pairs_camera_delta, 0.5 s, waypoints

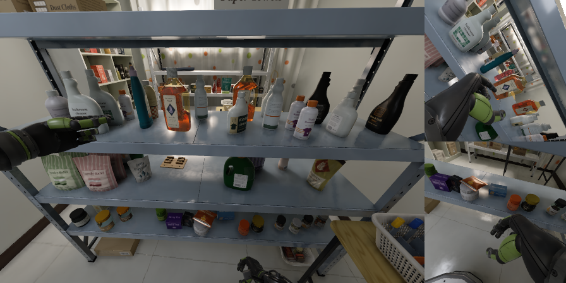R 131 605 640, -45 80 39, 13 -37 92, 30, tips 15 24 125, 24 70 125, 7 70 125, -10 40 66, -21 39 59. L -284 -59 372, 83 -30 48, 54 22 -81, 30, tips 15 -16 125, 16 -79 127, 6 -43 80, -10 -39 68, -21 -39 60. Base. Head -7 30. Camera 1436, 0 -87 -50

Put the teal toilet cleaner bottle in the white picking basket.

R: position x=+0 y=+0 z=+0 rotation rx=+0.1 ry=+0.0 rz=+0.0 grip=+1 thumb thumb_x=+0 thumb_y=+0 thumb_z=+0 ring ring_x=+0 ring_y=+0 ring_z=+0 little little_x=+0 little_y=+0 little_z=+0 | L: grip=+65 thumb thumb_x=+0 thumb_y=+28 thumb_z=-2 index index_x=+5 index_y=-27 index_z=-2 middle middle_x=-2 middle_y=-64 middle_z=+46 ring ring_x=-2 ring_y=-62 ring_z=+55 little little_x=-7 little_y=-61 little_z=+44 | base forward=+0 left=+0 turn_left=+0.0
